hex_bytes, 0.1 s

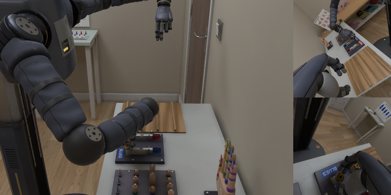R -67 649 901, 0 100 0, -57 0 82, 27, tips 15 26 124, 24 68 125, 7 68 125, -10 39 63, -21 39 58. L 62 364 1350, 0 100 0, 6 0 100, 30, tips 15 -24 124, 24 -69 125, 7 -69 125, -10 -40 66, -21 -39 60. Camera 699, 0 45 89, 100 0 0

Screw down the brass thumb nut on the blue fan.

8018038057F57FE551B8A800800800800800800800800800800800800800800800800800800800800800B10800800800800800800800800800800800800800800800
